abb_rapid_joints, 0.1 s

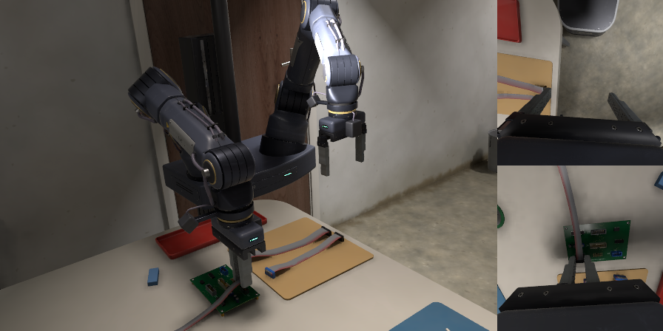R joints 28 51 23 55 -38 75 -90, 595 -406 844, -1 1 -100, -100 6 1, 16. L joints -37 46 -9 76 -12 69 35, 493 -24 932, 0 0 -100, 0 100 0, 110. Torso joints 446. Camera 1184 -763 1325, -78 52 -36, 58 81 -9
T_ROB_R: MoveAbsJ [27.7,51.4,22.8,55.1,-38.3,74.7,-90.2], vmax, fine, tool0;
T_ROB_R: g_MoveTo 16.2;
T_ROB_L: MoveAbsJ [-37.1,45.8,-9.0,76.2,-11.6,69.1,35.4], vmax, fine, tool0;
T_ROB_L: g_MoveTo 110.0;
Set_torso [445.5];

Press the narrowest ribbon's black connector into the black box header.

T_ROB_R: MoveAbsJ [27.7,51.6,22.8,55.1,-38.4,74.4,-90.1], vmax, fine, tool0;
T_ROB_R: g_MoveTo 0.0;
